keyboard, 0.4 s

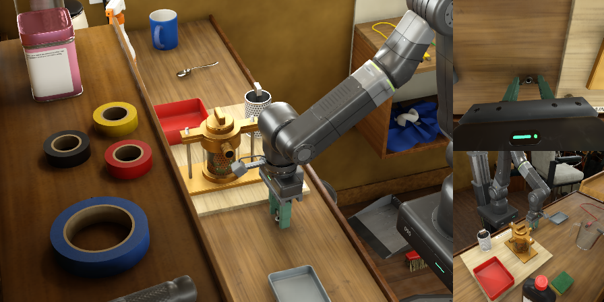R 82 1040 1182, 0 100 0, -36 0 93, 38. Base. Camera 1959, -2 59 80, 100 3 0

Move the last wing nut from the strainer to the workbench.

> a1 w1 z15
